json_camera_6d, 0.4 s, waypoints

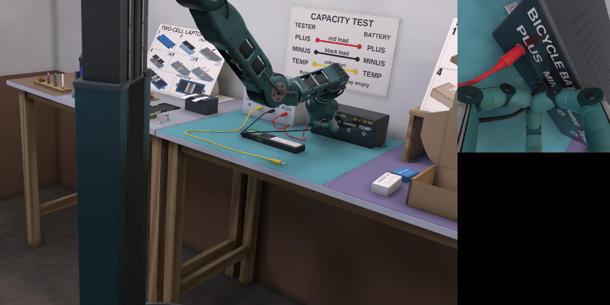R 338 -85 1757, 39 54 75, 92 -18 -36, 2, tips 0 -11 136, 4 2 134, -10 6 137. Base. Camera 512, 7 -94 -32
{"arm": {"position": [0.338, -0.085, 1.757], "rotation": [0.061, -0.825, 0.562, 0.917, -0.175, -0.357], "gripper": 0.002, "thumb": [0.000, -0.011, 0.136], "index": [0.004, 0.002, 0.134], "middle": [-0.010, 0.006, 0.137]}, "base": [0.000, 0.000, 0.000]}

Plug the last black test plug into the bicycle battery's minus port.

{"arm": {"position": [0.335, -0.083, 1.755], "rotation": [0.057, -0.830, 0.554, 0.914, -0.180, -0.363], "gripper": 0.000, "thumb": [0.000, -0.005, 0.133], "index": [0.000, 0.000, 0.131], "middle": [-0.001, 0.000, 0.131]}, "base": [0.000, 0.000, 0.000]}
